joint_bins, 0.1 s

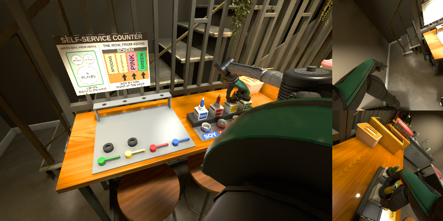R joints 45 88 -56 61 56 -83 98, 279 -794 114, -1 -2 -100, -50 -86 2, 38, tips 14 18 124, 25 72 126, 6 71 126, -9 40 60, -21 40 55. L joints 23 118 24 99 117 -92 19, 328 375 537, 0 0 -100, -100 0 0, 96, tips 15 12 123, 21 -106 124, 4 -106 125, -13 -107 122, -28 -104 102. Torso joints 400. Base. Head -45 36. Camera 69 -62 524, 57 -57 -59, -71 -71 1

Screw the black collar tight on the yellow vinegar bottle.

146 142 99 143 135 160 100 118 128 127 128 128 129 128 128 129 128 128 128 128 128 128 128 127 128 128 128 128 129 128 255 128 128 128 128 128 128 128 128 128 128 128 128 128 128 128 128 128 128 128 128 128
